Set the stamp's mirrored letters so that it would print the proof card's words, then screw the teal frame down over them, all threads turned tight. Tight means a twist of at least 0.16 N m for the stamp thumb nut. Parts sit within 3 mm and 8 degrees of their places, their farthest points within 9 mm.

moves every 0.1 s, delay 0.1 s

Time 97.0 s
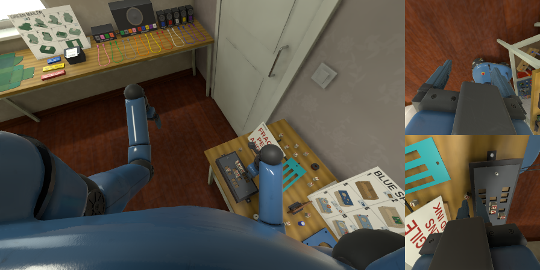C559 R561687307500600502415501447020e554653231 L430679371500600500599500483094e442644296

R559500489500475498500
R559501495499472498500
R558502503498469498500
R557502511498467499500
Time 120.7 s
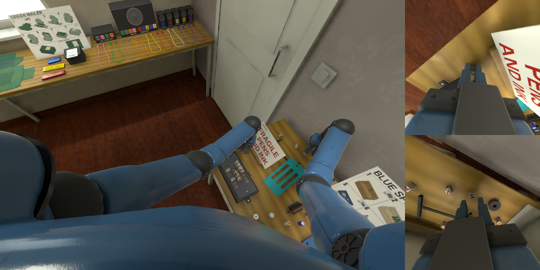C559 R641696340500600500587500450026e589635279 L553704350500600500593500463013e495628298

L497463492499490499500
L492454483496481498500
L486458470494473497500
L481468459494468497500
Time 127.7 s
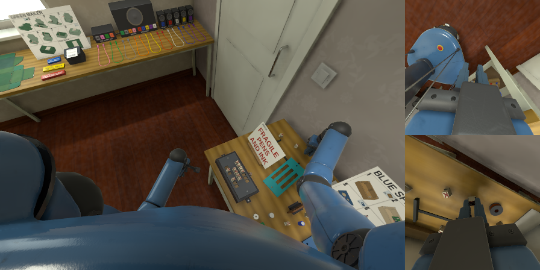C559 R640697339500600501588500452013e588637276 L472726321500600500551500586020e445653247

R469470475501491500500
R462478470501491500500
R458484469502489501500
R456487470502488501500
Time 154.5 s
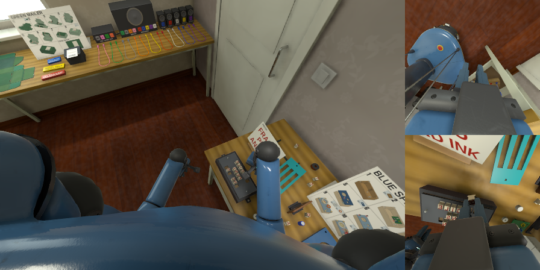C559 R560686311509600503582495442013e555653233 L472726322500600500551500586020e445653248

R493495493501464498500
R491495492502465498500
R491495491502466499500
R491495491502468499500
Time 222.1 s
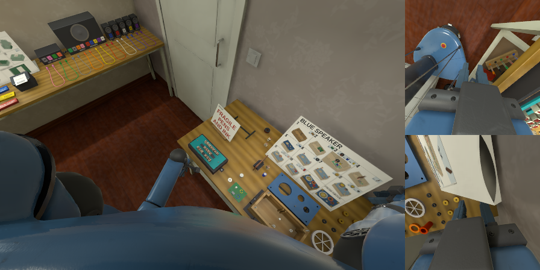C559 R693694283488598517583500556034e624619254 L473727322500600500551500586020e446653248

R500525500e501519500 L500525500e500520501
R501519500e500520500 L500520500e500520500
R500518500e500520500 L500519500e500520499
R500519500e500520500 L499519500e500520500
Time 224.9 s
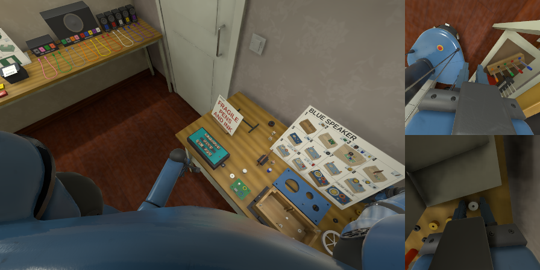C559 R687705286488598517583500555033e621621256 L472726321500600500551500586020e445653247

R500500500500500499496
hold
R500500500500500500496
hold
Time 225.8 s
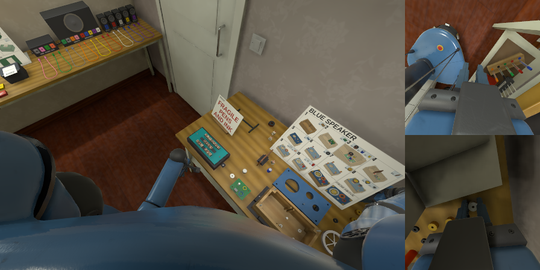C559 R688706286489598517583500555022e622621256 L472726322500600500551500586020e445653248

R500494500
R501488499
R505486496
R510486493
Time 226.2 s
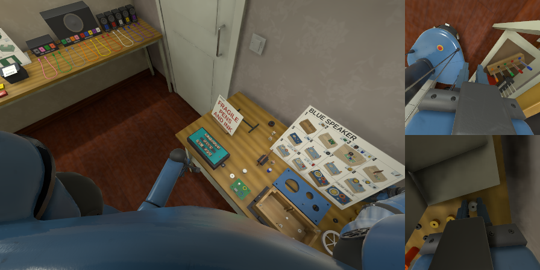C559 R688702285489598517583500555022e621622255 L472726321500600500551500586020e445653247

R511490493
R508495495
R504498497
hold
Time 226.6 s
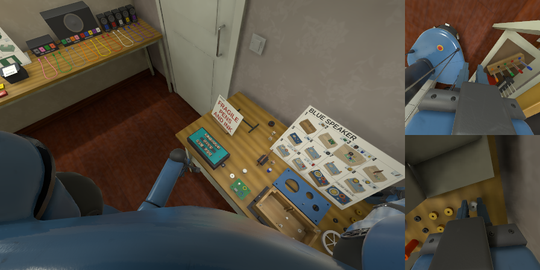C559 R692699283489598517583500555022e624618254 L472726322500600500551500586020e445653248

hold
hold
R500498500e501496500 L500498500
R500492500e501490500 L500492500e500492500
R500484500e501483500 L500484500e500484500
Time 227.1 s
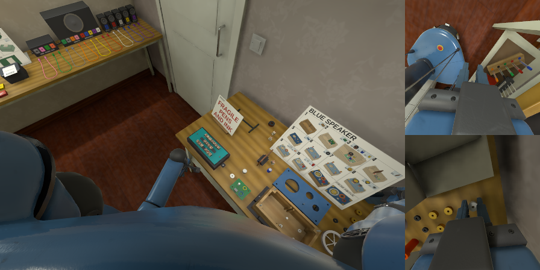C559 R692699283489598517583500555022e625618254 L472726321500600500551500586020e445653247

R499478500e499480500 L500478500e500480500
R499473500e498481500 L499474500e500479500
R499474499e498482500 L499474500e500479499
R500477500e500480500 L500478500e500479500
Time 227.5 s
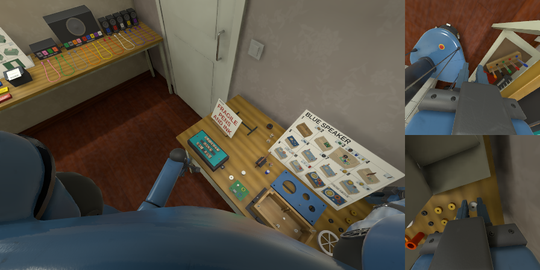C559 R692698283489598517583500555022e624619254 L472725322500600500551500586020e445653247

R500479500e501478500 L500480500e500480500
R500480500e501478500 L500480500e500480500
R500483500e502477500 L500482500e500480500
R500488500e503477501 L500488500e500482501
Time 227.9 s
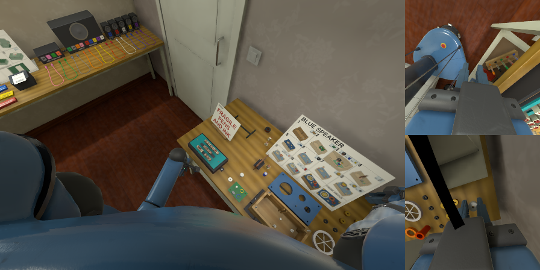C559 R692697283489598517583500555022e624619254 L472724322500600500551500586020e445653247

hold
hold
hold
hold
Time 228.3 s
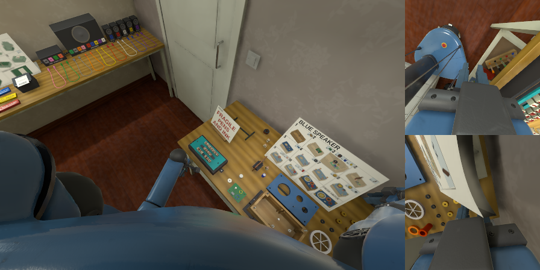C559 R692699283489598517583500555022e625618254 L472726322500600500551500586020e445653248

hold
R503490495
R505481491
R496479490
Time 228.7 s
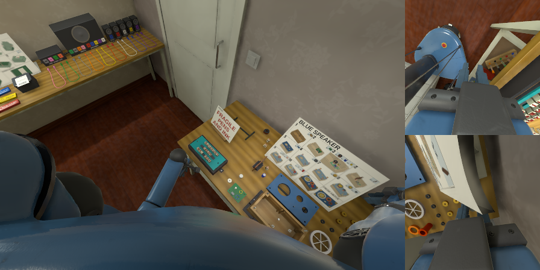C559 R693697282489598517583500555022e625618254 L472726322500600500551500586020e445653248

R484479492
R478480493
R471481491
R461484488
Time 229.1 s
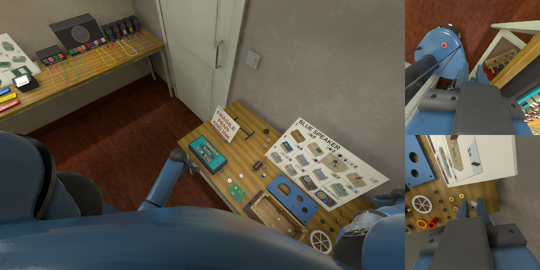C559 R686687278489598517583499555022e613631250 L472726322500600500551500586020e445653248

R454487487500500500500
R450488488501500497500
R448489489502500494500
R443490493502500492500
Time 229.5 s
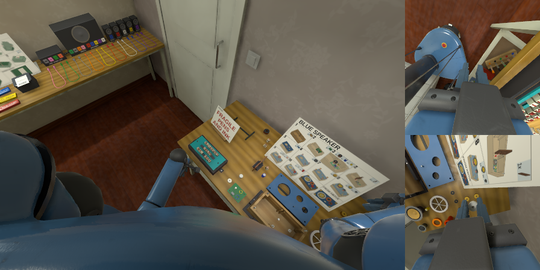C559 R669682273492598518583496555022e597642246 L472726322500600500551500586020e445653248

R439491500502499491500
R438493509503498493500
R439495517503497496500
R442498526502496499500
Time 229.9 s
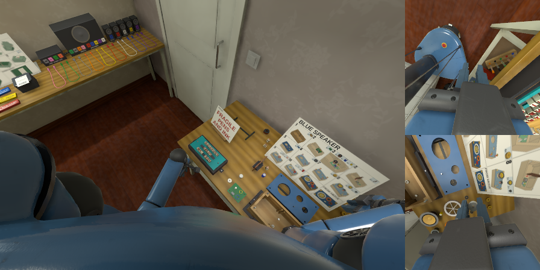C559 R643678273505598521581484556022e570652241 L472726322500600500551500586020e446653248

R445501534502494502500
R448504541501492505500
R451506545500491506500
R452507546499489506500
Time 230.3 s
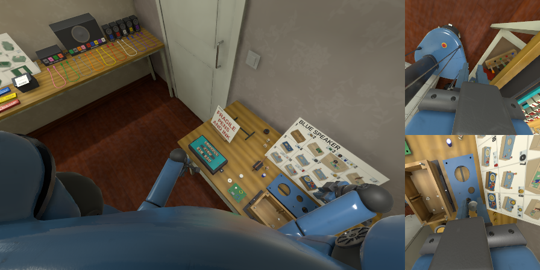C559 R616678289500597523576485563022e554653237 L472726322500600500551500586020e446653248

R453507547498488506500
R453507546498486506500
R452508545497485505500
R450508543497485504500
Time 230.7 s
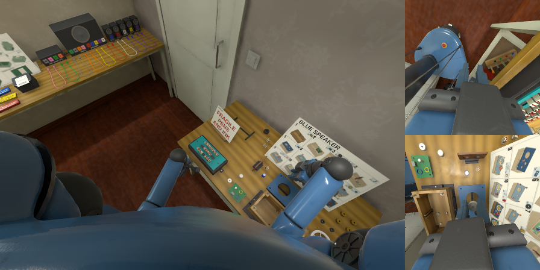C559 R598681307490598519565492576022e556653239 L472726322500600500551500586020e445653248

R447507540497484503500
R445506535497484503500
R442504531498485502500
R440503528499486501500
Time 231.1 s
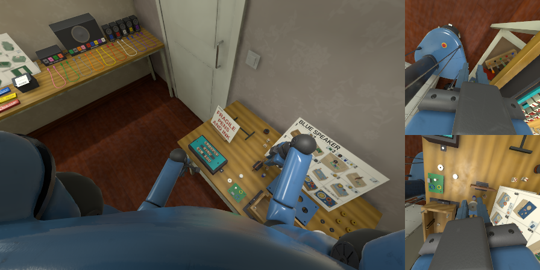C559 R572684326482598509543499590022e558652249 L472726322500600500551500586020e445653248

R439502525500486501500
R438500522500487501500
R437499521500489501500
R438498522501490501500
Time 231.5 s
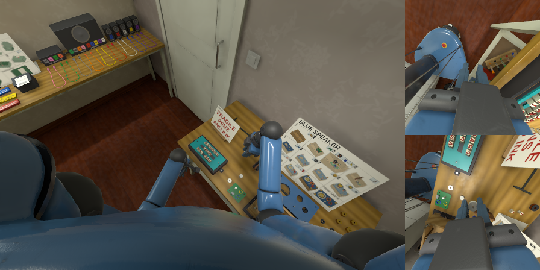C559 R549685335481598505526500596022e556651256 L472726322500600500551500586020e445653248

R438497524501491501500
R439497527500492501500
R441496529500493501500
R444496532500493501500
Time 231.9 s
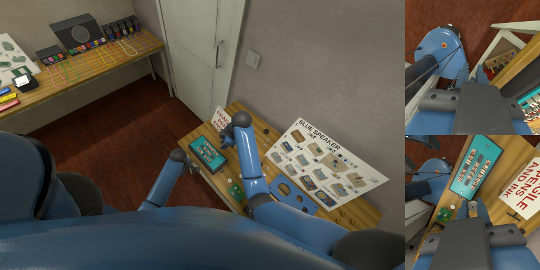C559 R522684345480598502513500599022e549648268 L472726322500600500551500586020e445653248

R446496535500494500500
R453496533501495500500
R461497529501496501500
R472499521501497501500
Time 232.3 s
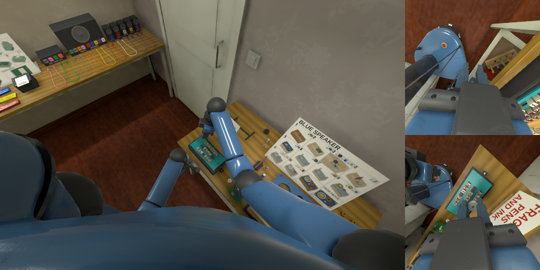C559 R500682359480598500504501600022e538638285 L472726322500600500551500586020e446653248

R481500514501498500500
R490500507500499500500
hold
hold
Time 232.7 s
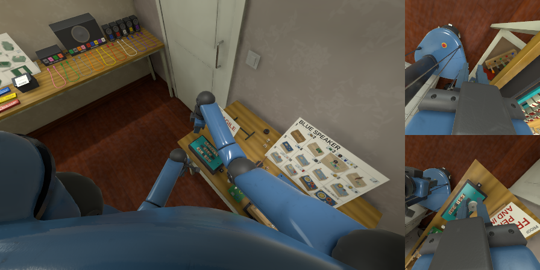C559 R491682366479598500500500600022e532631293 L472726322500600500551500586020e446653248

hold
R500502500 L500501500
R500507500e500508500 L500507500e500507500
R500514500e500516500 L500515500e500516500
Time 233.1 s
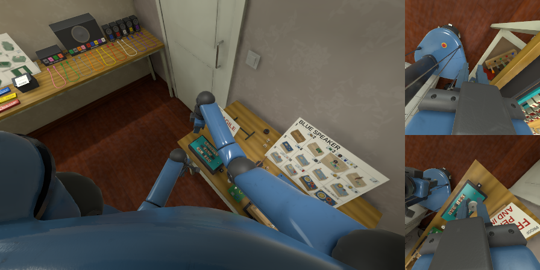C559 R490683366479598500500500600022e532631293 L472726322500600500551500586020e446653248

R500521500e500521499 L500521499e500521500
R500525500e500521499 L500525500e500521500
R500524500e500521499 L500524500e500520501
R500521500e500520500 L500521500e500520500
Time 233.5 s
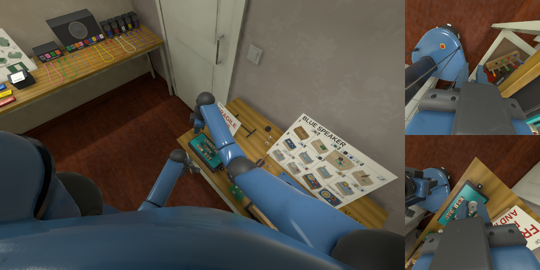C559 R490684366479598500500500600022e532631292 L472728322500600500551500586020e446653248

R500519500e500520500 L500519500e500520500
R500519500e500520500 L500519499e500520500
R500518500e500520500 L500518500e500520499
R500514500e500520500 L500514500e500520499
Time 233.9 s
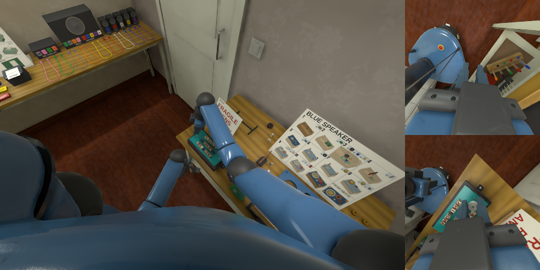C559 R491684366479598500500500600022e532630293 L472728322500600500551500586020e446652248

Re500513500 L500506500e500513499
hold
hold
hold
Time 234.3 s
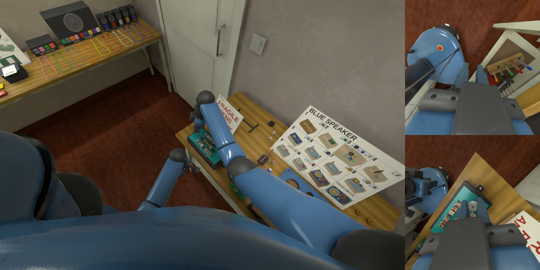C559 R490682366479598500500500600022e532631292 L472726322500600500551500586020e445653247

hold
R500509501
R500517502
R500516501
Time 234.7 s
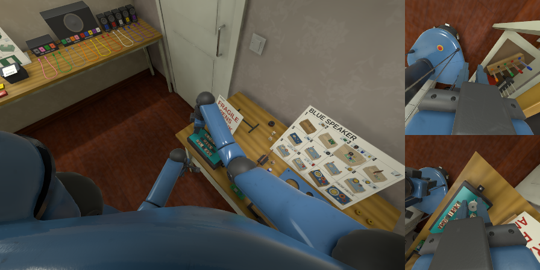C559 R490685367479598500500501600022e532631293 L472726322500600500551500586020e445653248

R500512500
R500509500
R500506500
R500504500
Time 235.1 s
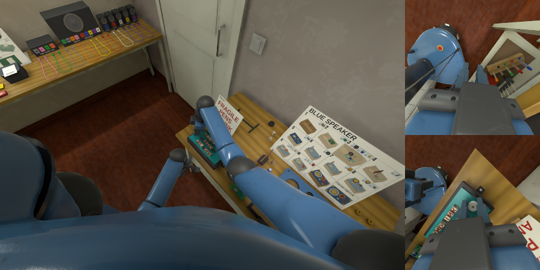C559 R490690367479598500500500600022e532631293 L472726322500600500551500586020e445653248

R500504500
R500503500
R500502500
R500502500
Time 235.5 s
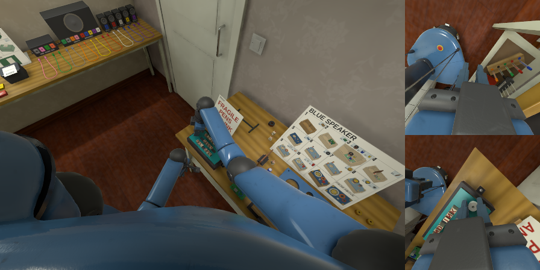C559 R490691367479598500500500600022e532631293 L472726322500600500551500586020e445653248

R500503500
hold
hold
R500502500500500500512
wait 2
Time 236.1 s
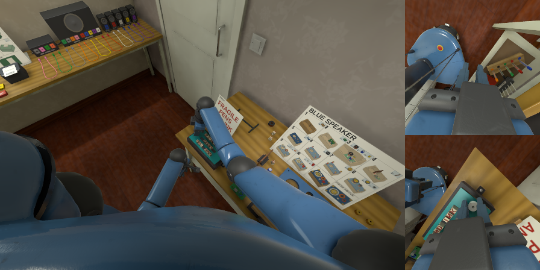C559 R490691367479598500500500600029e532630293 L472726322500600500551500586020e445653248

hold
R502500499501500494500
R504500499501496489500
R503500500502480487500
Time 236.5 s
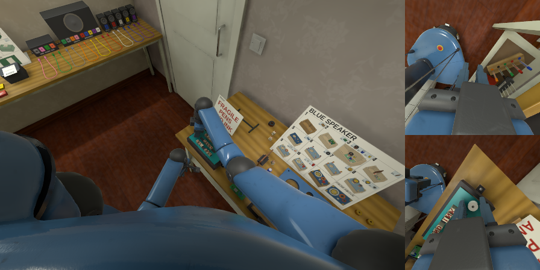C559 R491692367485599500499500600034e531630293 L472726322500600500551500586020e445653247

R503500501502463487500
R502500500502455492500
R501500500501453498500
R500500500500453500500
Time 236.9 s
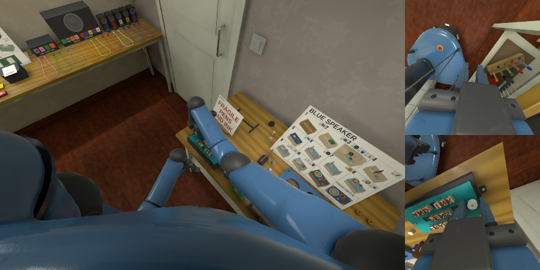C559 R492692367500600500438500579034e527627295 L473726322500600500551500586020e446653247

R500499500500454500500
R500499499501454500500
R500500499500453500500
R500501500500453500500
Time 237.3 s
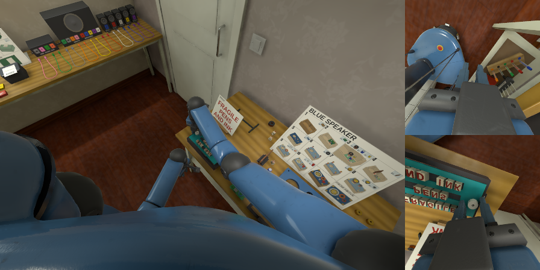C559 R492692367500600500404500528034e527627295 L472726322500600500551500586020e445653248

R500500501500457500496
R500500500500473500500
hold
hold
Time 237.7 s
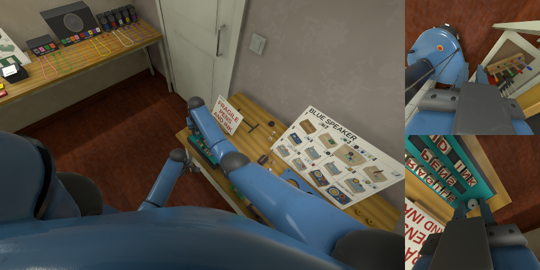C559 R492692367500600500403500477030e527626295 L472726322500600500551500586020e445653248

R500500500500500500496
hold
R500500500500500500496
hold
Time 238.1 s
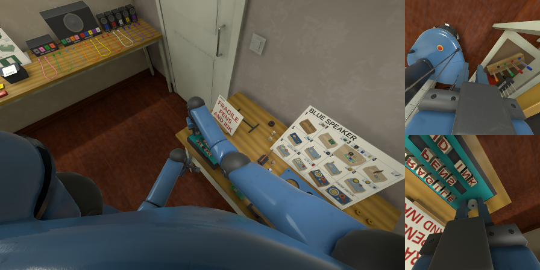C559 R492692367500600500403500477023e527626295 L472726322500600500551500586020e445653248

R500500499500500500496
hold
hold
hold
R500501500500505500500
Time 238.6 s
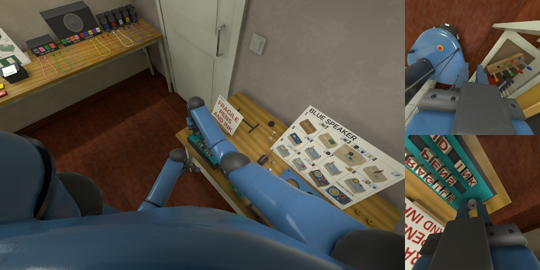C559 R492692367500600500403500477022e527627295 L472726322500600500551500586020e445653247

R500501500500525500500
R500501500500547500500
R500501500500556500500
R500501500500558500500
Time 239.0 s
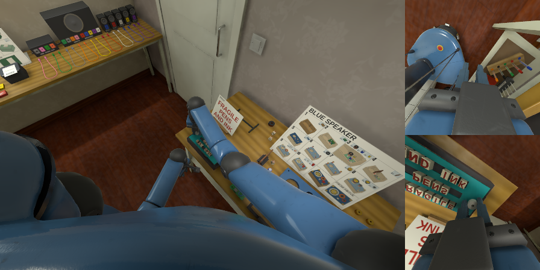C559 R492692367500600500407500535022e527626296 L472726322500600500551500586020e445653248

R500501500500559500500
R500501500500559500500
R500501500500558500500
R500501500500558500500
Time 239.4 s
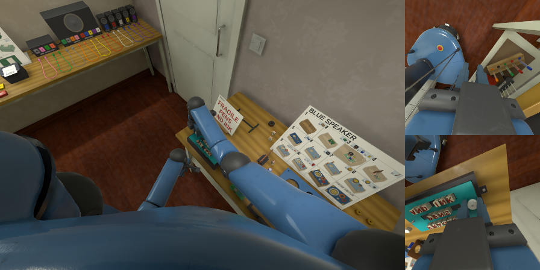C559 R492692367500600500469500595022e527626296 L472726322500600500551500586020e445653248

R500501500500559500500
R500501500500559500500
R500501500500559500500
R500501500500558500500
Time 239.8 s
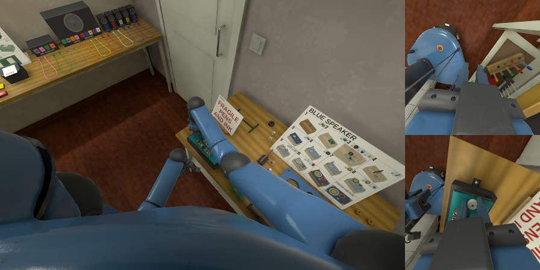C559 R492692367500600500546500589022e527626295 L472726322500600500551500586020e445653248

R500501500500558500500
R500501500500558500500
R500501500500559500500
R500501500500559500500
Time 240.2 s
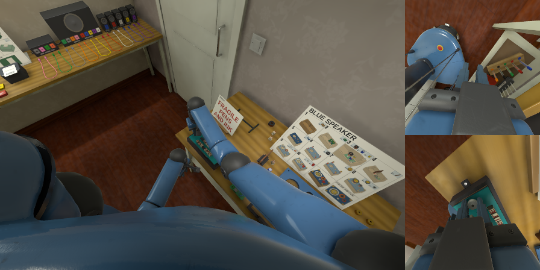C559 R492692367500600500600500509022e527627295 L472726322500600500551500586020e445653248

R500501501500558500500
R500501501500558500500
R500501500500559500500
R500501500500559500500
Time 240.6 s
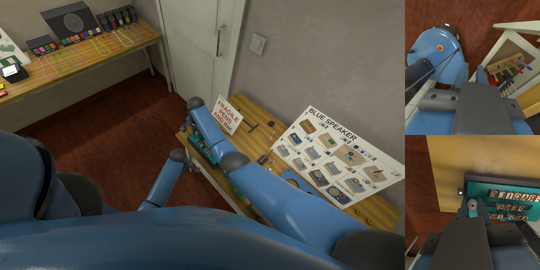C559 R492692367500600500577500436022e527626296 L472726322500600500551500586020e445653248

R500501500500558500500
R500501500500558500500
R500501500500558500500
R500501500500558500500
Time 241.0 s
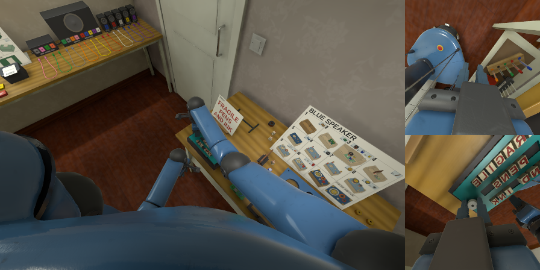C559 R492692367500600500498500400022e527626296 L472726322500600500551500586020e445653248

R500501500500559500500
R500501500500555500500
R500501500500533500500
R500501500500511500500
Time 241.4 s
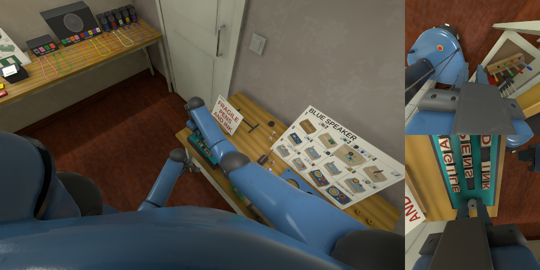C559 R492692367500600500426500433022e527626296 L472726322500600500551500586020e445653248

hold
hold
R500501499500499500510
R500501499500499500507
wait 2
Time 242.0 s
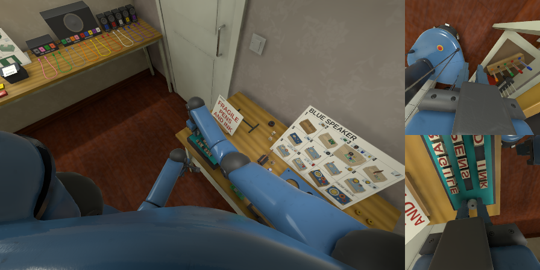C559 R492692367500600500423500436022e527626295 L472726322500600500551500586020e445653248

hold
R500499500
R500499501500496500500
R500499500500475500500
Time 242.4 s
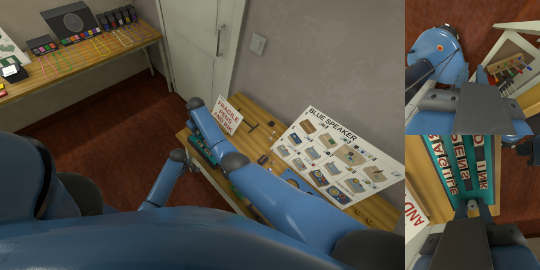C559 R492693367500600500425500434029e527626295 L472726322500600500551500586020e445653248

R500498500500453500500
R500499500500444500500
R500499500500443500500
R500499500500442500500
